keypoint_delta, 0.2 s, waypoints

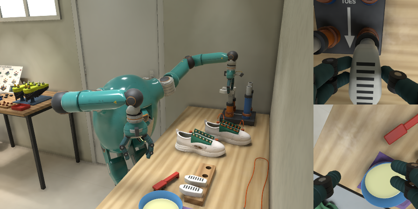R -91 505 868, 1 100 1, 98 -1 19, 64, tips 0 -41 146, 12 40 147, -12 40 147. L 482 483 1656, -1 100 5, -42 4 -91, 34, tips 0 26 145, 12 -24 147, -12 -26 147. Base. Camera 710, -1 32 95, 100 3 0

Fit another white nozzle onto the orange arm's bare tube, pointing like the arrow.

R500500500495500499504500501t500500500i500500500m500500500 L496508501513499510500501483t500486496i500510498m500513497 B500500500
